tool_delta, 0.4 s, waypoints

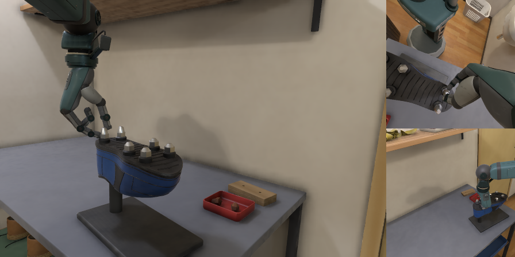R -200 113 593, 52 80 30, -69 60 -39, 4, tips 14 33 123, 16 60 124, 6 44 70. Base. Camera 328, 1 17 98, 100 -4 0

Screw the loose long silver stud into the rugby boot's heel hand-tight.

R497499504500556574496t506532485i505472486m500500495 B500500500
